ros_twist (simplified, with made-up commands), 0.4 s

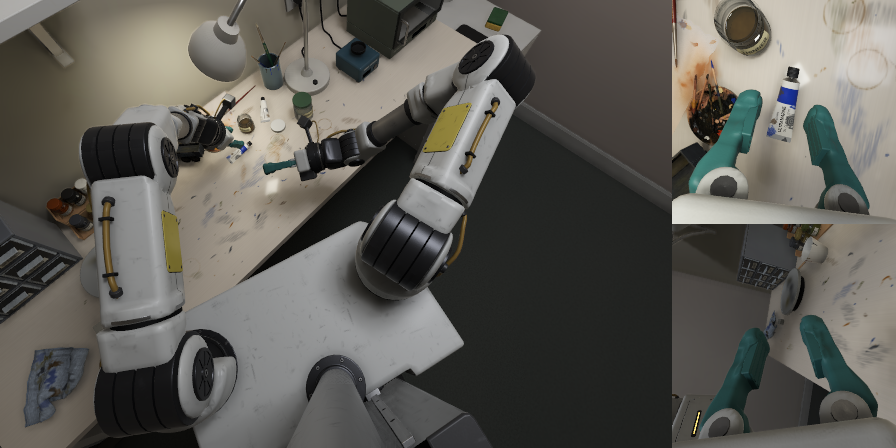R 400 -87 171, 34 92 -17, 47 -33 -82, 25. L 594 -42 84, 31 -40 -86, -95 -21 -24, 33. Camera -8 -29 806, 31 -18 -93, -49 -87 0

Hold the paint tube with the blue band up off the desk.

right_twist: {linear: {x: 0.000, y: 0.002, z: 0.000}, angular: {x: 0.61, y: 1.66, z: -0.31}}
right_gripper: {position: 0.025}
left_twist: {linear: {x: 0.002, y: 0.001, z: -0.107}, angular: {x: 0.00, y: 0.00, z: 0.02}}
left_gripper: {position: 0.033}
